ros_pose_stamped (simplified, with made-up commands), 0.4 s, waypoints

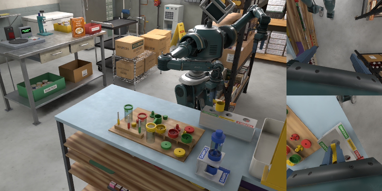R 356 -359 170, 0 0 -100, 11 99 0, 13. L 304 246 351, 0 0 -100, -1 100 0, 110. Base. Camera 1022 -1518 861, -66 59 -47, 66 75 1
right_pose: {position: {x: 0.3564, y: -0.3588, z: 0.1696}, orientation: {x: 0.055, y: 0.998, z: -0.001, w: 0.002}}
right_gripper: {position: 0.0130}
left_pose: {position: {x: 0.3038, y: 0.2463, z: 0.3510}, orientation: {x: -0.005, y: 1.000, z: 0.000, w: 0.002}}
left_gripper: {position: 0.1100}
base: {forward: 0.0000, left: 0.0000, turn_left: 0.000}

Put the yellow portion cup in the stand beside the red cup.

right_pose: {position: {x: 0.3878, y: -0.2931, z: 0.1696}, orientation: {x: 0.307, y: 0.952, z: 0.000, w: 0.007}}
right_gripper: {position: 0.0095}
left_pose: {position: {x: 0.3036, y: 0.2467, z: 0.3516}, orientation: {x: -0.001, y: 1.000, z: 0.000, w: 0.000}}
base: {forward: 0.0005, left: 0.0000, turn_left: 0.000}
